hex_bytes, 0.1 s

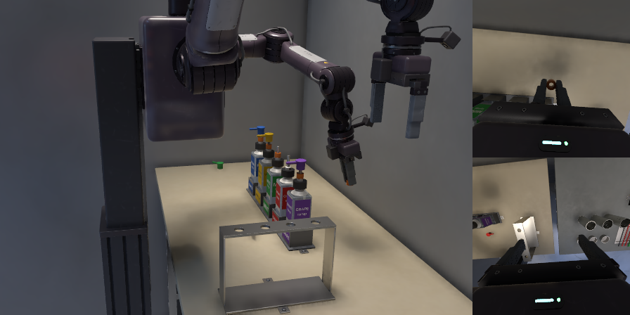R 281 184 812, 0 100 0, 23 0 -97, 110. L 322 442 1234, 25 97 5, 22 0 -98, 18. Base. Camera 634, 0 29 96, 100 -1 0

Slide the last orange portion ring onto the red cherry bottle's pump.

800800800800800800000771764737800800800ECA800800800
